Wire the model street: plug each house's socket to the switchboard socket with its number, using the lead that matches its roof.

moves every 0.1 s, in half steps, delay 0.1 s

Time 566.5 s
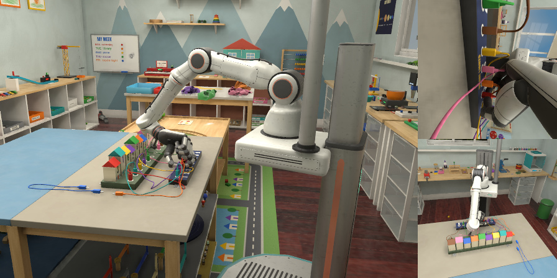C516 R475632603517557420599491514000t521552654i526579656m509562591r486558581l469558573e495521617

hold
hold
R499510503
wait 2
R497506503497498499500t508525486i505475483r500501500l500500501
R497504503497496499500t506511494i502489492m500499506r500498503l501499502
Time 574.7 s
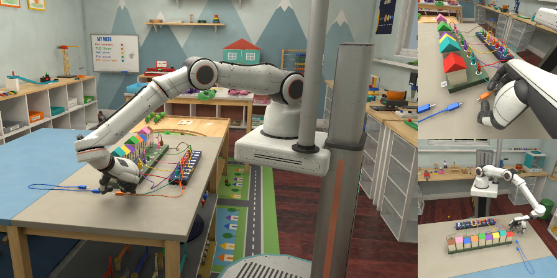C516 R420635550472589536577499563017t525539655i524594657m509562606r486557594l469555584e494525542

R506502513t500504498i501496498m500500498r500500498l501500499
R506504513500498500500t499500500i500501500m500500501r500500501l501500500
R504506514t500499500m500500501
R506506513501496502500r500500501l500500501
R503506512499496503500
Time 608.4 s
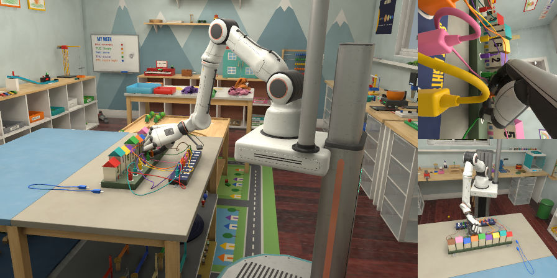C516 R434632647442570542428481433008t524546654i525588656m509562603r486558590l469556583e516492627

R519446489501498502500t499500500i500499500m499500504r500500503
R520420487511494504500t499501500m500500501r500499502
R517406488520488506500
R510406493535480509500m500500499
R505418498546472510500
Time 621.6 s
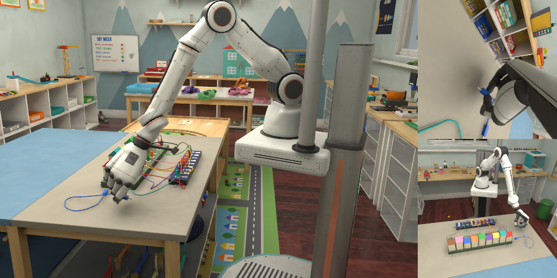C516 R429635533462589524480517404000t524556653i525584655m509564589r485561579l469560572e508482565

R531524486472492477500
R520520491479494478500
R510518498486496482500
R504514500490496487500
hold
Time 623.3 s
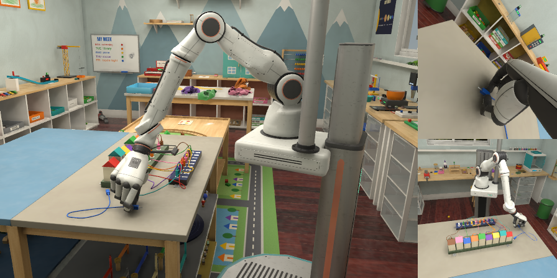C516 R436642528479598503487500401000t524556653i525584655m509564589r485561579l469560572e501490569

hold
hold
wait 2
Rt501507497i501493497
R499502503500498500500t500503499i500497499
Rt500499500i500501500
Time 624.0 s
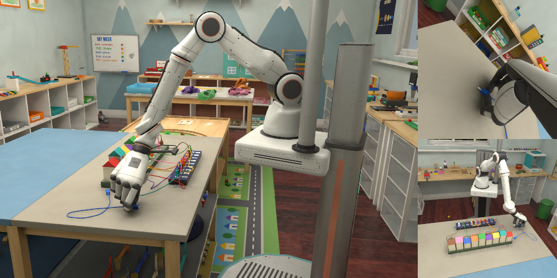C516 R436642528479598503488501401000t524555653i525585655m509564589r485561579l469560572e501490569

R499500503500502500500
R499490503t500498500i500502500
R498480505497500499500t500498500i500502500
R497472512t500493500i499505500m500499502r500499501l500499501
R496474519t500491500i499506500m500499508r501496504l501498505
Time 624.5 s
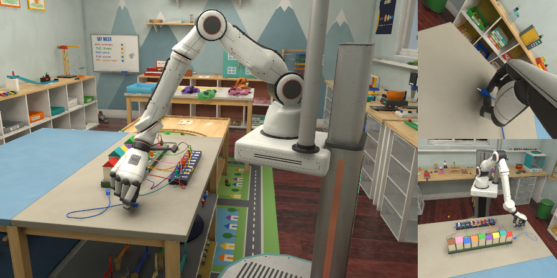C516 R436638529479598502487500401003t524552654i525588655m509564589r485561580l469560572e503487570

R496482519t500492501i499503501m500499508r500497509l502496506
R497492517t500495501i500500501m500500509r500500507l501499506
R496498511m500500508r500499505l500499503
Rm500499507r500500503l500500502
Rm500500503r500500503l500500502
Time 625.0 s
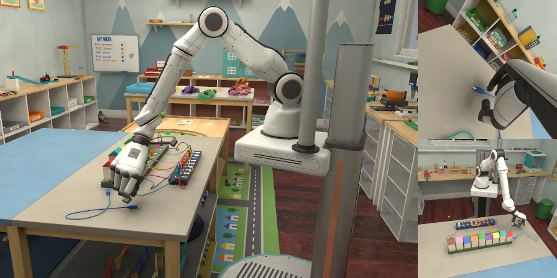C516 R435635532479598502487499401012t524543655i525591657m509562603r486557589l469557580e504485572

Rm500500503r500500503l501500502
Rr500500503l501500502
Rr500500503l501500502
R501500502r500500502l500500502
Rl500499502
Rr500499501
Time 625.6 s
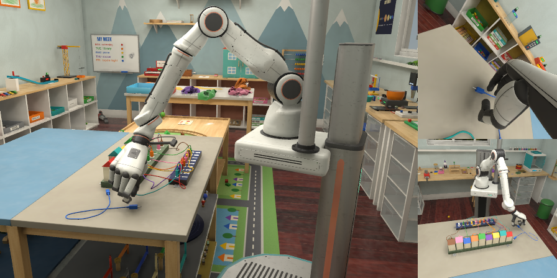C516 R435635532479598502487500401012t524543655i525591657m509562605r486558593l469556583e504485572

Rl501499501
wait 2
R499484503490500493500
R497470503483502486500t501503499i501496499m500500499r500500498l500500499
R494470505477500477500t500502500i500498500m499500500r500500499l500500501
R493480503475498468500t500502499i500498499l500501500
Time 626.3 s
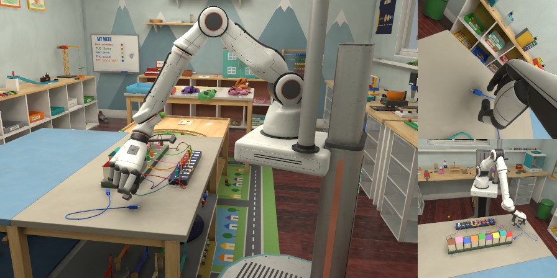C516 R436631532486599494486492401010t524544654i525589656m509562605r486557593l470555584e503486575

R493492503478494461500t501506498i501495498m500500496r500501497l501501497
R493498503483488462500t500499500i500499500m500500501r500500501l501500500
R492504501492484462500t500503499i500495499m500500498r500500498l500500498
R492508501499480463500t499497502i499502502m500500503r500500502l500499502
R493514499506476464500t500499501l500500501
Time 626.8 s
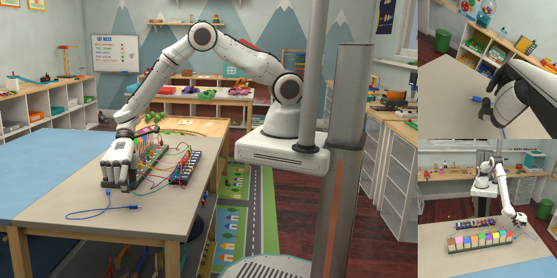C516 R435628531520596481491483402005t524547653i525586655m509562603r486557592l470556583e492504578

R494520501514474468500t500498501
R496526500519476474500
R497528499520480480500
R498526501517486488500
R498524501510492493500
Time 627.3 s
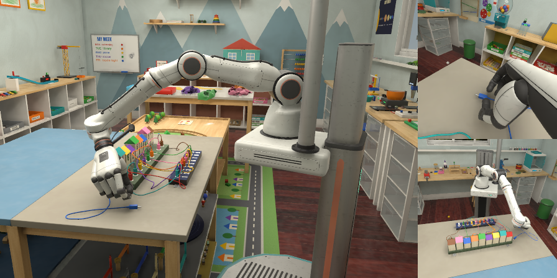C516 R436634531545589501510497401008t524545654i525588657m509562605r486557593l470556584e486527571

R499514503505496498500
hold
hold
hold
R506502493t500501500i500499499
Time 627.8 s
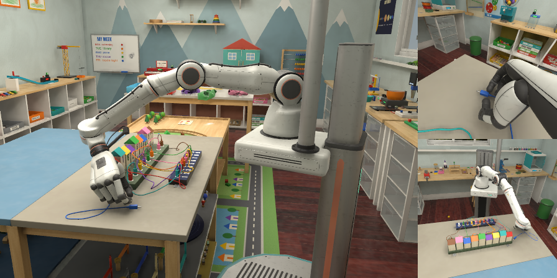C516 R436636532547588506512500401008t524545654i525588657m509562605r486557593l470556584e486530570

R509504485
R510508483498498501500
R509512485i500499500
R505516491
R501520497
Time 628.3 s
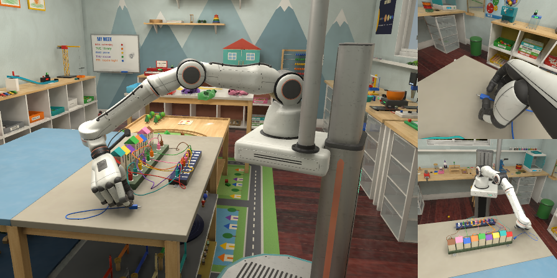C516 R438638527546588506513500401007t524546654i525588657m509561605r486557593l470556584e486529568

R499522503
R500518504
R497512503
R499510503
hold
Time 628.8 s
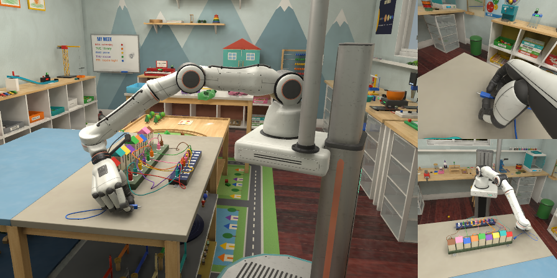C516 R438642527547588506513500401007t524546654i525588657m509562605r486557593l470556584e485533568

hold
R501504502500498500500t500504500i501495500
hold
Ri500495500
Rt499503500i500495500
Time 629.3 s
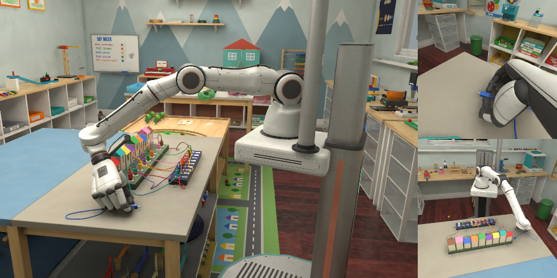C516 R438642527546588507514500401001t525550654i526583657m509562605r486557593l470556584e485533568

Ri500495500
Rt499498500i500499500
Rt500502499i501497498m500500498r500500498l500500499
Rt500507497i501493496m500499495r500500496l501500496
Rt501510496i502491495r500500496
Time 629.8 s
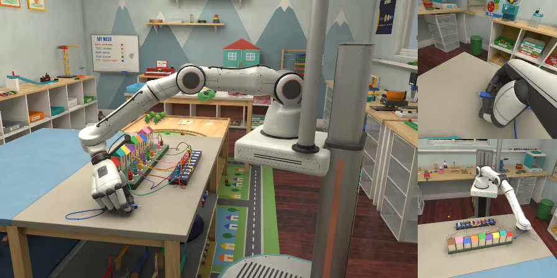C516 R438642527546588507514500401000t525550654i526580656m509561603r486557592l470556583e485533568

Rm500500495r500500496l501501496
R503498501t501510496i502490495m500500495r500500496l501501496
R506478495499500503500t501508497i501492496r500500496
R512452488498504505500t501507498i501493497m500500496r500501496l500501497
R517424484498506510500t501506498i501494497m500500496r499501496l500501497
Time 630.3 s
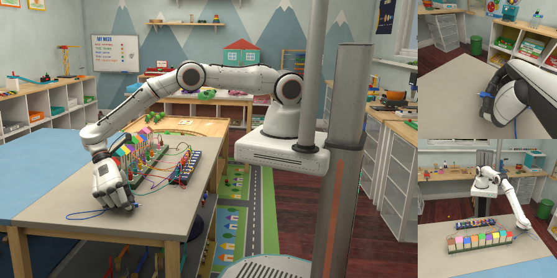C516 R439637526545589505513500401000t525551654i526580656m509561596r486557585l470557577e487525567

R522410481498508510500t501507498i501493497m500500496r499501496l500501497
R526398475499510512500t501506498i501494497m500500496r499501496l500501497
R529394472497510512500t501507497i501493496m500501497l500501497
R535386469498510514500t501509496i501491495m500502498r500502498l500501498
R539388470499510513500t501510496i501490495m500502498r500502499
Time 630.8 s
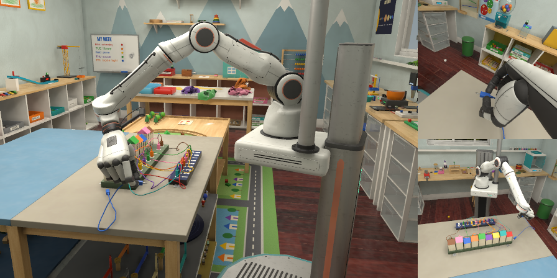C516 R446610518533594501504499400000t525551654i526580656m509562590r486559580l469559573e501491567

R544388465499512513500m500502499r500502499
R547388464498512514500m500501499r499502499
R550390465498510514500
R548392465499510513500
R550390465499512513500
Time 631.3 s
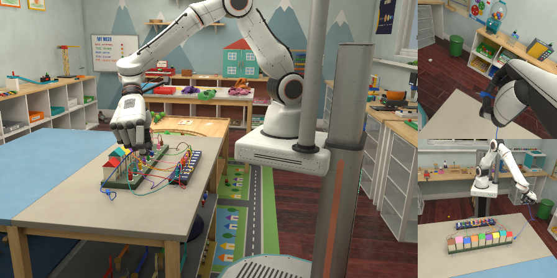C516 R458580508518598498493499400000t525551654i526580656m509564589r485561579l469559572e529465567

R551392466499512513500
R552388475500512515500
R554388485500512515500
R552398510501512517500
R546416545502514519500
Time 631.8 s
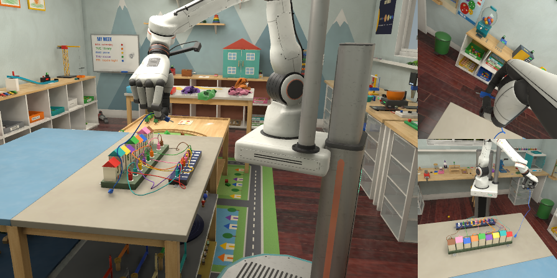C516 R472551502502600497482498402000t525551654i526580656m509564589r485561579l469559572e562453575

R531450580504516518500
R513492608503514516500
R497526622505512515500
R489542623505512515500
R488548621507512515500
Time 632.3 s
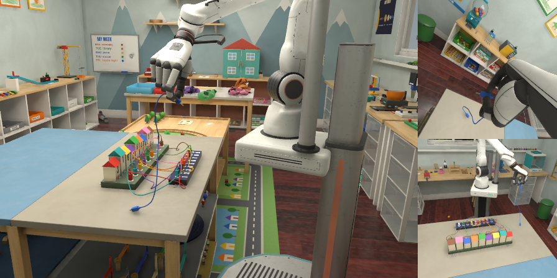C516 R475548529484599500469495405000t525551654i526580656m509564589r485561579l469559572e586453581

R484552617508512514500
R479560615508512514500
R475566612508510514500
R475570605508510514500
R474570604508512514500
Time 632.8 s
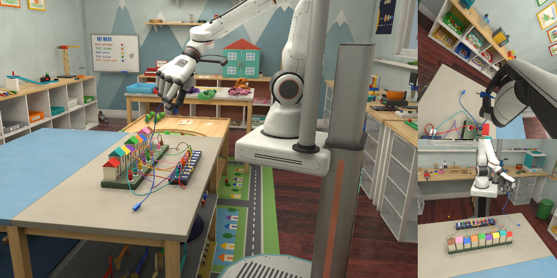C516 R469563558471596506460494409000t525551654i526580656m509564589r485561579l469559572e585453578

R474568599508512514500
R477564596508512514500
R476564594510512513500
R476564594510510513500
R475564592508510514500
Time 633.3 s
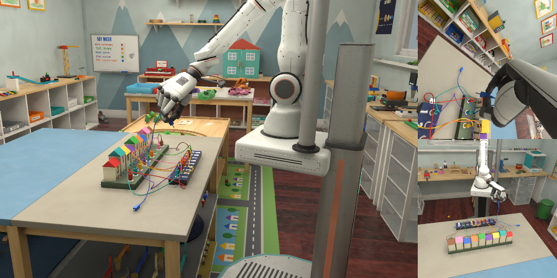C516 R463579583461591515452494413000t525551654i526580656m509564589r485561579l469559572e570452580

R475564596508512514500
R472564600508512514500
R468562604510512513500
R464560610511512515500
R464558610511512515500
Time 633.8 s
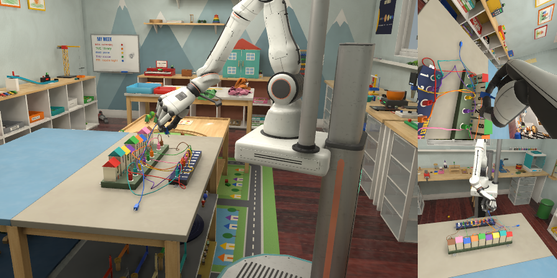C516 R455595610452584525444492417000t524551654i526580656m509564589r485561579l469559572e550456594

R461556614511512515500
R461556614511512515500
R459554615511512515500
R459552615510512513500
R457550615510512513500t503510496
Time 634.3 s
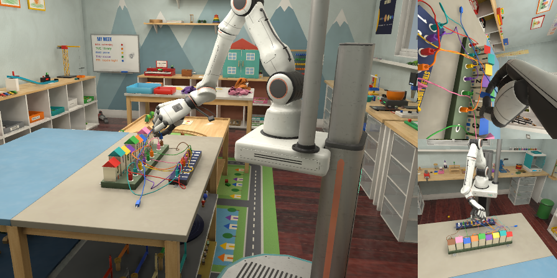C516 R445608639445575536437492423000t524551654i526580656m509564589r485561579l469559572e534469614

R455548614511512515500
R457548600512512512500
R465554579511512510500
R478556549509508509500
R490552522506506508500
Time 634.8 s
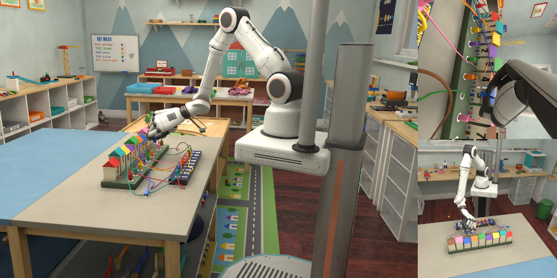C516 R435620662442566547431491428000t525551654i526580656m509564589r485561579l469559572e525484628

R497538508504504505500
hold
Rt501506498i501493497
Rt501503499i501496498
hold
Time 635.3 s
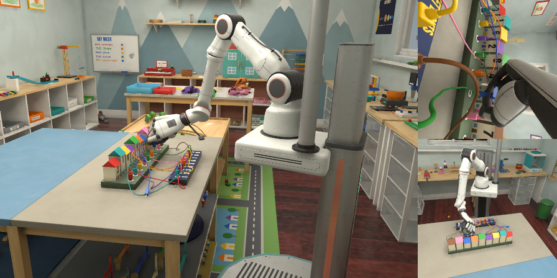C516 R435624663441564549430491429000t525551654i526580656m509564589r485561579l469559572e523488629

hold
hold
R497506503
hold
hold
hold
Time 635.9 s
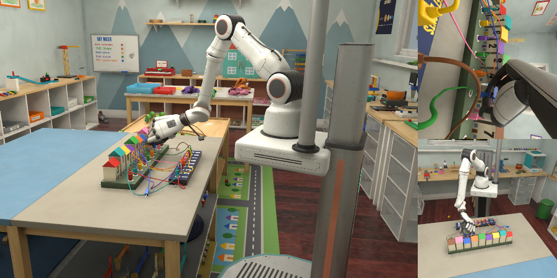C516 R435624663441564549430491429000t526551654i526580657m509564589r485561579l469559572e522488630

R504510505
R508516508
R504516505
R500512500
R497508493
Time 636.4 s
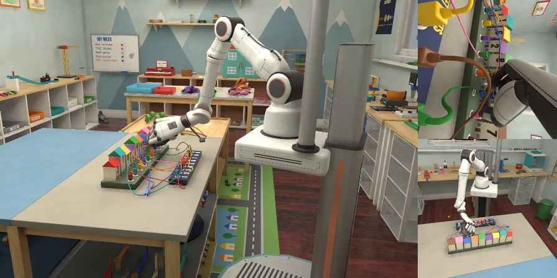C516 R436627663441564549430491429000t526551654i526580657m509564589r485561579l469559572e522490631

R497504488t499505498i500495498
R495502485
R495502485
R494504485
R495504489
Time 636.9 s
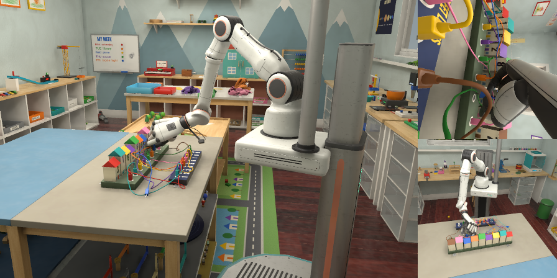C516 R435627659441564549430491429000t524551654i526581657m509564589r485561579l469559572e520490629

R499502498
R503500512
R504500520
R505500522
R505500522
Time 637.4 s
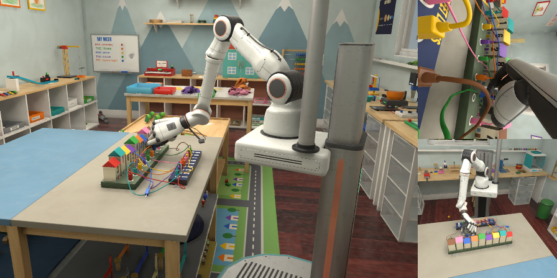C516 R436627660441564549430491429000t524551654i526581657m509564589r485561579l469559572e521489630

R504500520
R501502513
hold
hold
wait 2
R496502502497500503500
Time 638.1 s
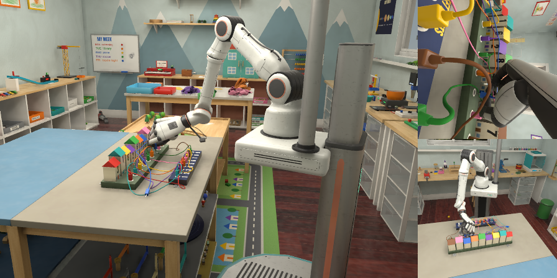C516 R436627663441564549430491429000t524551654i526581657m509564589r485561579l469559572e522490631

R495502502
R495506504497500503500
R497508503
R499510503498500501500
R501508502
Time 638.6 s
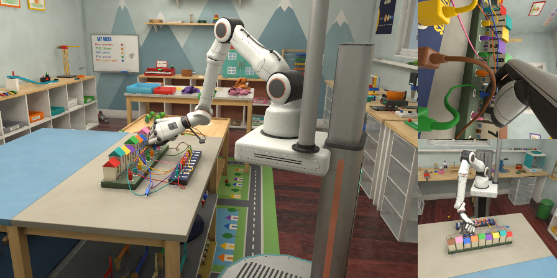C516 R435627663440564548431488429000t524551654i526581657m509564589r485561579l469559572e522491632

R503508501
R504506500
R504506498
R505506498
R505506496t501506498i501493497
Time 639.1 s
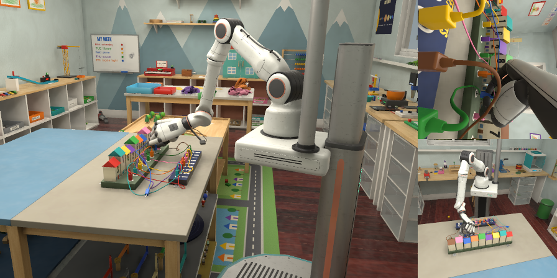C516 R437628662440564548431488429000t524551654i526581657m509564589r485561579l469559572e522492632

R503506497t501507497i501492496
R500508500t501508497i502491496
Rt502509496i502490495
Rt502510496i502489495
Rt502511495i502488494
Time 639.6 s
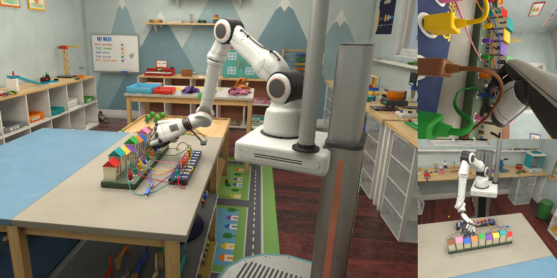C516 R437629661440564548431488429000t524551654i526580657m509564589r485561579l469559572e521492632

hold
hold
R499506503500504500500
R498504501500508500500
R498504501500512500500
R496506502500514500500
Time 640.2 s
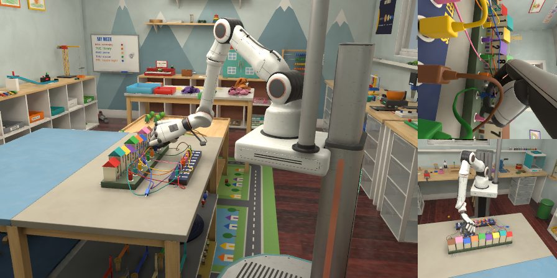C516 R437629661442564551427487433000t524551654i526580657m509564589r485561579l469559572e521491631

R498508501500512500500
R498510501
R499510503
R499512503
hold
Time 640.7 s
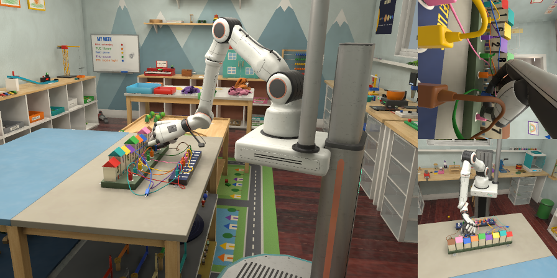C516 R437629661445564554424487437000t523552654i526580657m509564589r485561579l469559572e519492630

hold
hold
hold
hold
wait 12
R499504503t504518492i504482490m500500502r500500501l501500501
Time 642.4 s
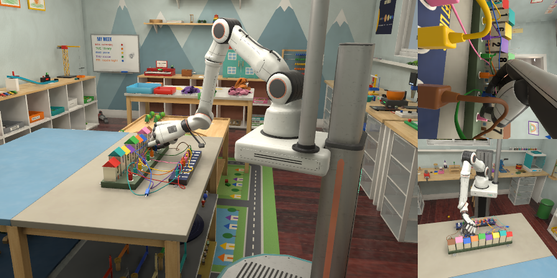C516 R437630661445564554424487437000t523552654i526580657m509564589r485561579l469559572e519492630

Rt505527485i506473482
Rt505529484i506472481m500500501
R499508503m500500499r500500499
R499510503t506529483l500500499
Ri506471480r500501499
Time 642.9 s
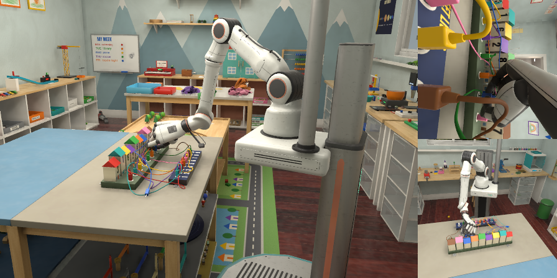C516 R437630661445564554424487437000t522552654i526581657m509564590r486561580l469559573e519492630

R500512504
R500514504
R499514503
hold
hold
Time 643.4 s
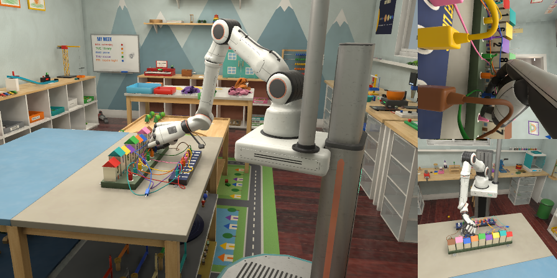C516 R437631661445564554424487437000t522552654i526581657m509564589r486561580l468559572e519493630

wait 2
R500506504
Rt505522488i504478485m500499503r500499502l501499502
Rt503507496i501493494m500498509r500497508l502496504
R500504504t502495500i499505499m500499510r500498508l501497510
R498504505t501493501i498508500m500500509r500498506l501498506
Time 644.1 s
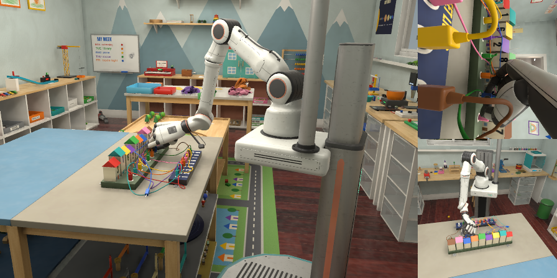C516 R437631661445564554423487437000t523552653i526582656m509562597r486559586l470556577e519493630

R495500509500498500500t501492502i498508501m500500503r500500503l500500504
R495498509i499506500m500500503r500500503l501500503
R495496509500498500500t500499500i499503500m500500503r500500503
Ri500499500r500500503
R498500505m500500504r500499502l500500502
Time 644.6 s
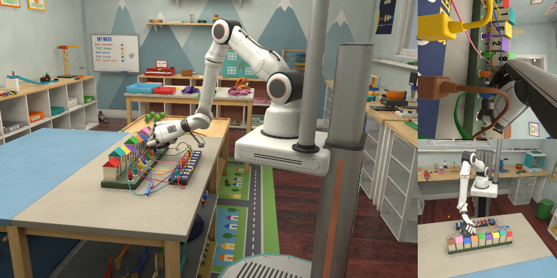C516 R436630663444564553424487436010t524545654i525590657m509562603r486558591l470555583e519492631

Rr500499502
Rm499500503r500499502
Rm499501502
Rt500502500i500497500
R498502501t500504500i501495500m500501500
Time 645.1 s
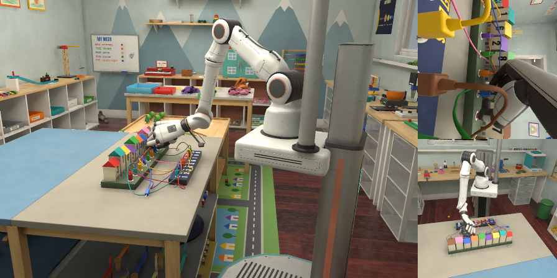C516 R436630663444564553424487436007t524546654i525588657m508562606r486557594l469555585e519492631

R497500499i501495500
R497502499500498500500t500503500i501494499
Rt500503500i500494499
Ri500495500
R500502504t500503500i500501500
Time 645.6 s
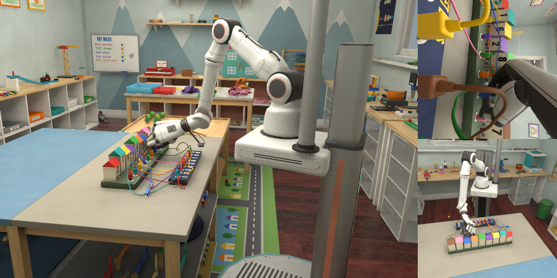C516 R436629662444564553425487435001t524550655i526582657m509562606r486557594l469555585e519492631

Rt501509496i502490495m500500498r500500498l501500498
R499502503500498500500t503521489i504479487m500499495r500500496l501501496
Rt504528483i506471481r500500496
Rm500500495r500500496l501501496
Rt504528483i504473482m500500495r500500496l501501496
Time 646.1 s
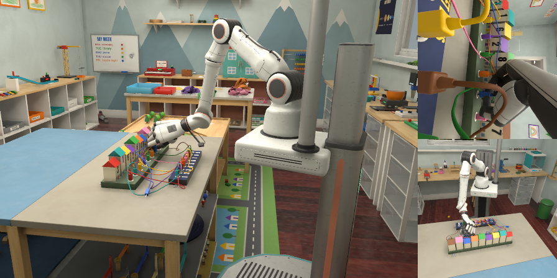C516 R436629662443564552426487435000t524552654i527579656m509561600r486557589l470556581e520492631

R499502503r500501496
Rm500500496r500501496l500501497
R499506503m500500496r500501496l500501497
R501510502
R501514502m500500496r499501496l500501497
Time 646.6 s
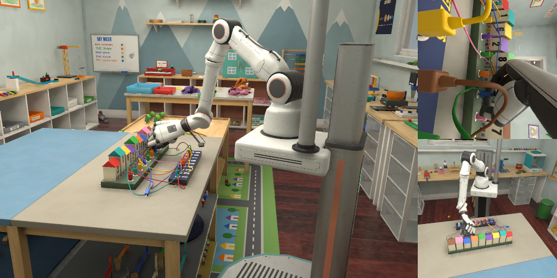C516 R436630662443563552426487434000t524552654i527580656m509562594r486558583l470558575e520493631

R501518502
R501520502m500501497r499502498l500501498
R501524502
R501526502t505528484m500502498r500502499
R500526500
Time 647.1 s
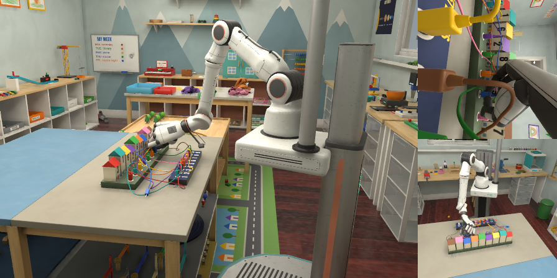C516 R436631663443563552426487434000t521553653i526580656m509563590r486560580l469559573e519494632

R502528499
R501532502
hold
R501524502
R501522502
R501518502
hold
